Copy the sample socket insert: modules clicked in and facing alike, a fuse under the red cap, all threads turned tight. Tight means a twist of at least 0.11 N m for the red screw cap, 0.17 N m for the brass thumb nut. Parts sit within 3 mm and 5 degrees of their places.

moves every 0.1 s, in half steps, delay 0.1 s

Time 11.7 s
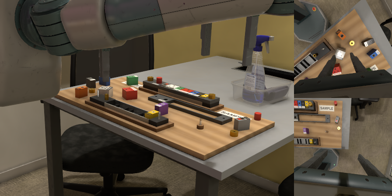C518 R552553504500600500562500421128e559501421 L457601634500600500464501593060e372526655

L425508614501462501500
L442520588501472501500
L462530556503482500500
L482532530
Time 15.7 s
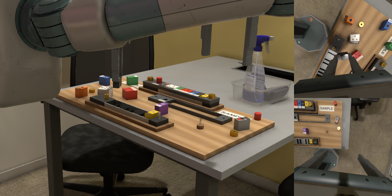C518 R552553504500600500562500421128e559501421 L479595598500600501524499597044e414523652

L589506346499570499500
L589512348499564499500
L585518355499556499500
L574520376499544499500
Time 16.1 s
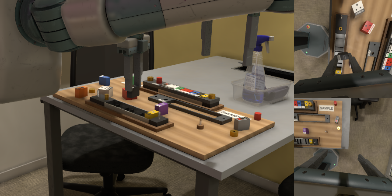C518 R552553504500600500562500421128e560500421 L495597573499600500558500581044e443524639

L557518402499534499500
L535514438499522499500
L517508468
L505504487
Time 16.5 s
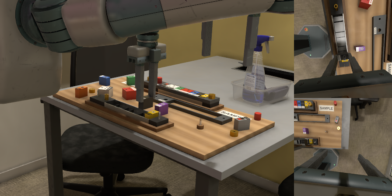C518 R552553504500600500562500421128e560500421 L503600560499600500571500571044e455527630

hold
hold
hold
hold
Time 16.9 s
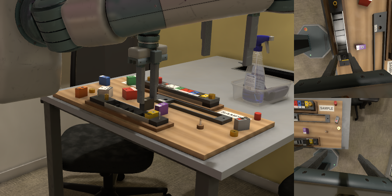C518 R552553504500600500562500421128e560500421 L503600559500600500571500571044e456527630

hold
L497498503
L496498504
hold
L496498501
hold
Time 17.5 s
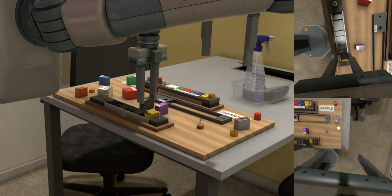C518 R552553504500600500562500421128e560500421 L503600560500600500571500571044e455527630

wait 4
L497506500
L497514500500502500500
L497524500
L499530499
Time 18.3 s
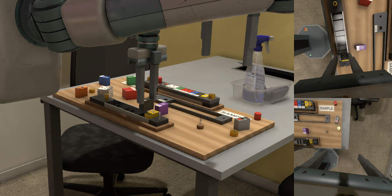C518 R552553504500600500562500421128e560500421 L502602560500600500571500570044e455528630

L500534500
L497534500
L497530500
L496526501
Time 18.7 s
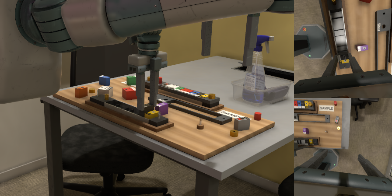C518 R552553504500600500562500421128e560500421 L503607560500600500571500570044e456532630

L496518501
L496516501
L496516501500500500500
hold
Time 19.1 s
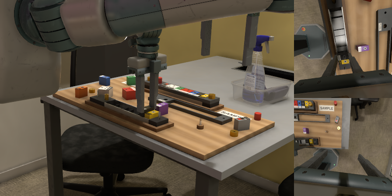C518 R552553504500600500562500421128e560500421 L503608559501600500571500570044e455532630

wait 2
L496504501
L496494501
L496496501
L496502501
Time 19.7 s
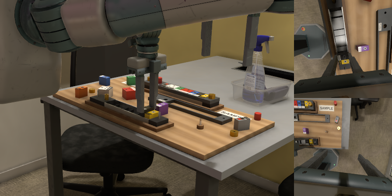C518 R553553504500600500562500421128e560500421 L503608560500600500571500570044e455532630

L496508501
L497514500
L497516500
hold
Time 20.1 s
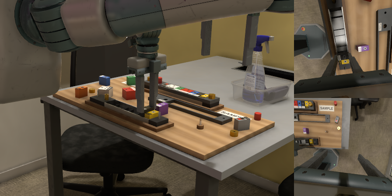C518 R552553504500600500562500421128e560500421 L503608559501600500571499570044e455532630

hold
L496516501500500503512
hold
L499512501500500500500
hold
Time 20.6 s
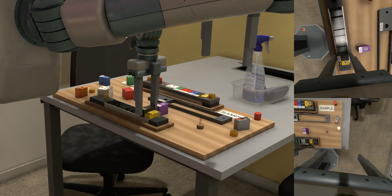C518 R553553504500600500562500421128e560500421 L503610560499600500571500570056e456534629

L497492500
L497480500
L497468500
L497462500
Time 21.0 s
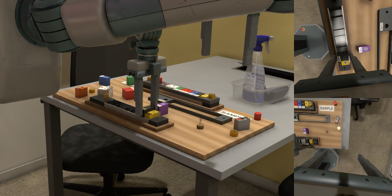C518 R552553504500600500562500421128e560500421 L503609560500600500571500570056e455532630

L497464500
L497476500
hold
hold
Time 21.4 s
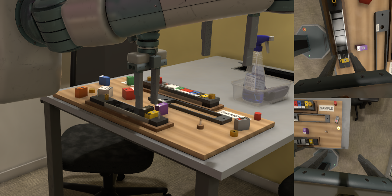C518 R552553504500600500562500421128e560500421 L503604560500600500571499570056e455530630

hold
L497498500500500500460
L497498500500500500460
L497498500500500500469
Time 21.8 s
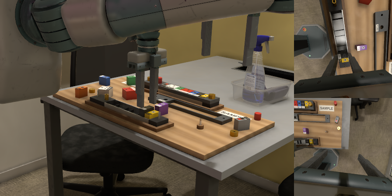C518 R552553504500600500562500421128e560500421 L503603560500600500571500570015e456530630

hold
L497502500
L497510500
L497518500
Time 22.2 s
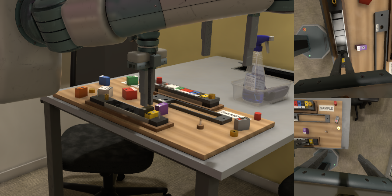C518 R552553504500600500562500421128e560500421 L503604560500600500571500570013e456530630

L497522500
L499524501
L499526501
L499530501
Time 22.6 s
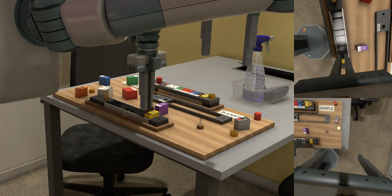C518 R552553504500600500562500421128e560500421 L502606559500600500571499570013e455531630

L499530501
hold
hold
hold
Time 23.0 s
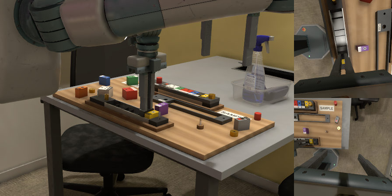C518 R552553504500600500562500421128e560500421 L502607560500600501571500570013e456532629

L500530500
L500538500
L500546500
L500552500
L501500501500500500500
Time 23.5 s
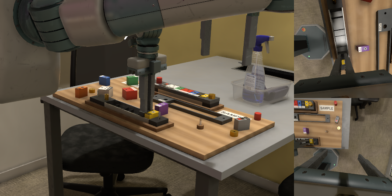C518 R552553504500600500562500421128e560500421 L502608560500600501571500570013e456533629

hold
hold
hold
L497500500
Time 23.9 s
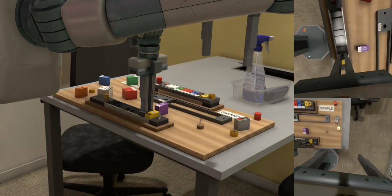C518 R552553504500600500562500421128e560500421 L503608560499600501571500570013e456533629

hold
L497496500499500499500
L497492500499500499540
L497486500497500497540
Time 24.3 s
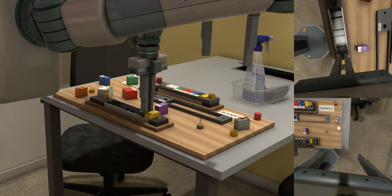C518 R552553504500600500562500421128e560500421 L503608560500600500571500570018e456533629

L497482500499500499540
L497484500
hold
hold
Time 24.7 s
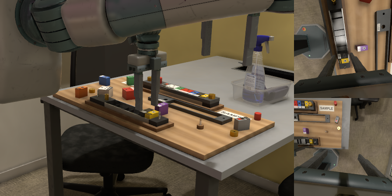C518 R552553504500600500562500421128e560500421 L503605560500600500571500570058e455531630

hold
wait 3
L492486512500504500500
L486478529500510500500
L473476560500518500500
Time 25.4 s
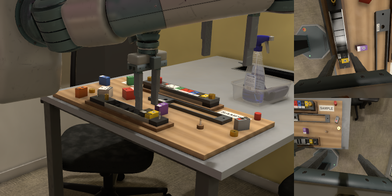C518 R552553504500600500562500421128e560500421 L502604561500600500573500569058e454530631

L459484586500528500500
L445492618500540500500
L437496639500552500500
L433500653500560500500e355490575
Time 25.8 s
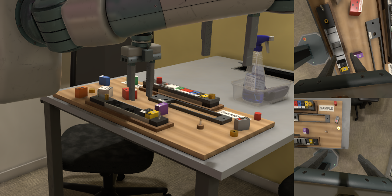C518 R552553504500600500562500421128e560500421 L495602578500600500585500552058e438528642

L430500655500566500500e350488567
L430500658501570499500e350486555
L429500657501570499500e354486544
L432498657501572499500
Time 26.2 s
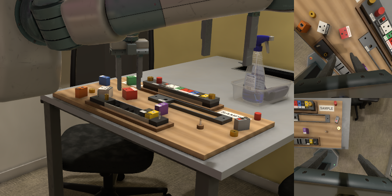C518 R552553504500600500562500421128e560500421 L484602604501600499599499516058e413526652

L432498657501572501500
L432498657501572501500
L430500655503570500500
L430500655501568499500e395496504
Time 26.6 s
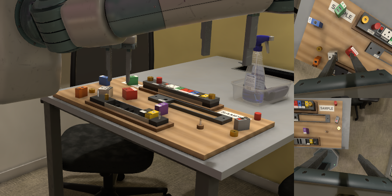C518 R552553504500600500562500421128e560500421 L473602631500600499597500476058e391525655

L430500655501566499500e408492500
L435500648503558500500
L443502633503550500500
L454514604503538500500
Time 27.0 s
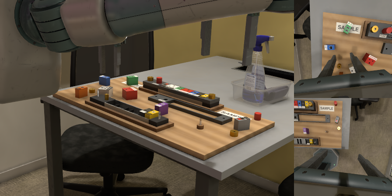C518 R552553504500600500562500421128e560500421 L462602656500600499583499444058e377524655

L465526575501526499500
L480532543501516499500
L491530519
L497520506
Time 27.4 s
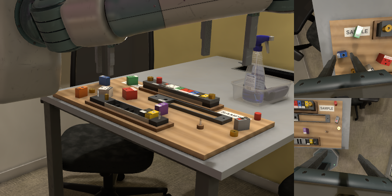C518 R552553504500600500562500421128e560500421 L457607666501600499576499434058e373527655

hold
hold
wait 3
L500498497
L502498496
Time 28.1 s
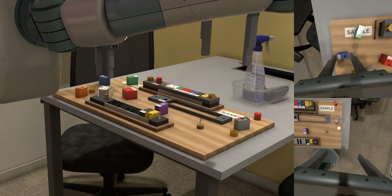C518 R552553504500600500562500421128e560500421 L457609666501600500575499434058e373527655

hold
hold
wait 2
L499508499501496501500
L497516500501492501500
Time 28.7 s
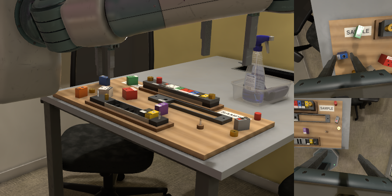C518 R552553504500600500562500421128e560500421 L458609666501600500575499434058e374527655

L497518500
L497512500
hold
L499500499500500500460
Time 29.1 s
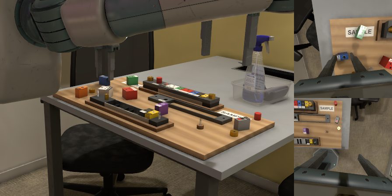C518 R552553504500600500562500421128e560500421 L457612666500600500578500437058e374528655

L499498499500500500460
L499498499500500500460
L499498499500500500490
L500496497500500500490
L503484486500496500490
L511466468500490500500
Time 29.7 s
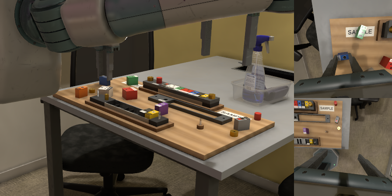C518 R552553504500600500562500421128e560500421 L457612666500600500578500437044e374528655

L524438437500478500500
L537418404500468500500e537468505
L550418374500454500500e555468504
L558436350499444501500e576472504
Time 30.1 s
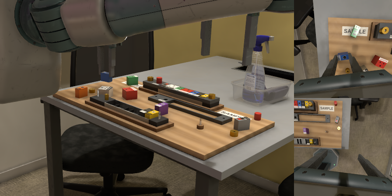C518 R552553504500600500562500421128e560500421 L462602655500600500585500448044e378524655

L561464339499434501500e593482502
L563484334499428501500
L563494334499426501500
L563498334499424499500
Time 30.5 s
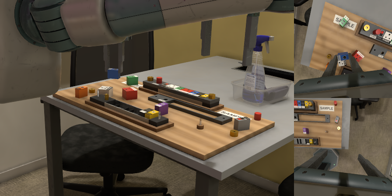C518 R552553504500600500562500421128e560500421 L472596629499600501598501483044e395522655

L563498334499424499500
L563500334499424499500e644502469
L563500334499426499500e653504458
L564504336499426499500e655506448
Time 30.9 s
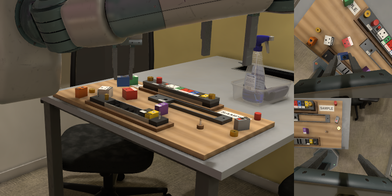C518 R552553504500600500562500421128e560500421 L483596602500600501597500526044e418522650

L561510339499432499500e653514436
L558516347499438499500e644514429
L549518369499452499500
L539518397499464499500
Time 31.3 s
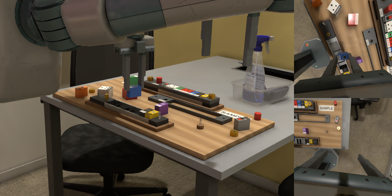C518 R552553504500600500562500421128e560500421 L494598575500600501580500560044e443523639

L523514436499478499500
L512510465499486499500
hold
hold
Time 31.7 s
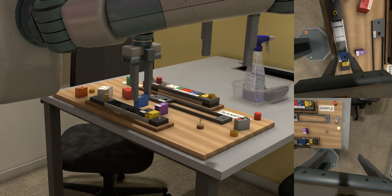C518 R552553504500600500562500421128e560500421 L498600564500600500571500570044e451526634

hold
hold
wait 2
L496500504
hold
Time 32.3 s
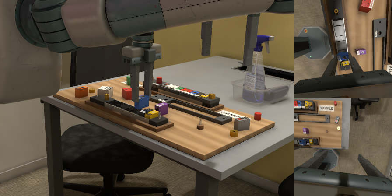C518 R552553504500600500562500421128e560500421 L498600564500600500571500571044e451526634

hold
hold
L497498500
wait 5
L497506500
L497514500
L497524500
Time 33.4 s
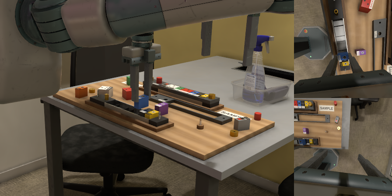C518 R552553504500600500562500421128e560500421 L498601564500600500571500571044e450526634

L497530500
L497532500
L497532500
L497528500
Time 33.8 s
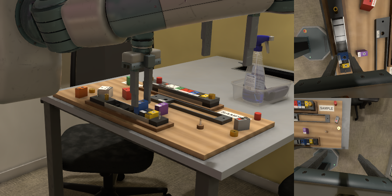C518 R552553504500600500562500421128e560500421 L498606564500600500571500571044e450530634

L499526501
L499520501
hold
hold
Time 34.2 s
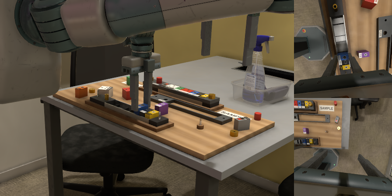C518 R552553504500600500562500421128e560500421 L498608564500600500571500570044e450531634

hold
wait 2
L499524501
L499538501
L499546501
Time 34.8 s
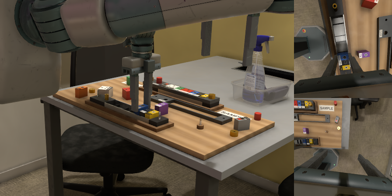C518 R552553504500600500562500421128e560500421 L498609564500600500571500570044e450532634

L499548501
L499544501
L496538501
L496520501
